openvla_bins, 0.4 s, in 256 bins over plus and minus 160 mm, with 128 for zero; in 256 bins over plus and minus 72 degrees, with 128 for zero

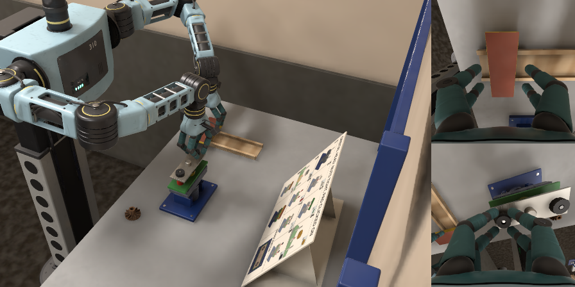R -60 20 1360, -1 78 63, -66 47 -59, 13, tips 18 -15 131, 19 15 131, -19 15 131, -19 -15 131. L -27 -78 1621, -1 78 63, 90 28 -34, 70, tips 19 43 131, 19 -43 131, -19 -43 131, -19 43 131. Base. Camera 1035, 1 -78 -63

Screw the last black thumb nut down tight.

127 128 128 128 62 75 31 128 128 128 128 128 128 128 128 128 128 128 128 128 128 128 128 128 128 161 128 128 128 128 128 128 128 128 128 128 128 128 128 128 128
